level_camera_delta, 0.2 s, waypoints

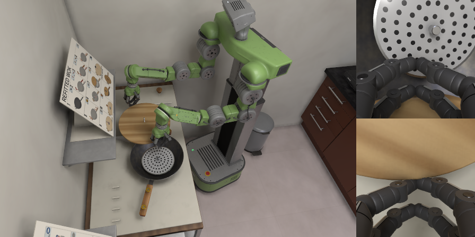R -269 1195 1086, -13 99 -6, -84 -15 -52, 0, tips 18 -3 145, 18 6 146, -18 3 145, -18 -6 145. L -79 1196 783, -12 99 -8, -84 -14 -53, 0, tips 18 6 146, 18 -6 146, -18 -6 146, -18 7 146. Base. Camera 1327, 2 78 63, 100 -2 0

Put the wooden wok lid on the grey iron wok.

R517499457499499499500t501528481i500459469m500460469r500540470 L513498466501500501500t500498498i500503498m500505498r500497498
